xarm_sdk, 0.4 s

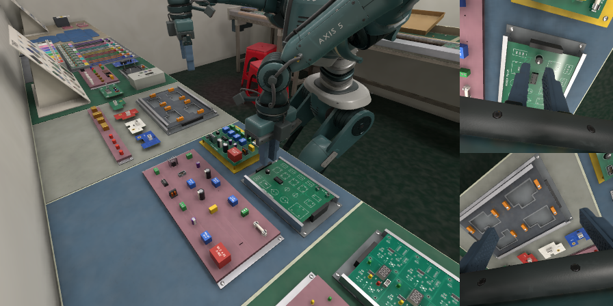R 485 -22 205, 0 0 -100, 0 100 0, 110. L 370 366 74, 0 1 -100, -94 -34 -1, 19. Base. Camera 572 768 454, -20 -75 -63, -96 29 -4
right.set_servo_cartesian([484.9, -21.6, 204.9, 179.9, 0.0, -180.0])
right.set_gripper_position(850)
left.set_servo_cartesian([369.6, 365.8, 74.2, -179.5, 0.4, -70.1])
left.set_gripper_position(143)
base.move(0.0, 0.0, 0.0)

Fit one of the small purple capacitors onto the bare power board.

right.set_servo_cartesian([484.6, -21.9, 205.0, 180.0, 0.0, -180.0])
left.set_servo_cartesian([375.0, 368.9, 107.1, -180.0, 0.3, -70.2])
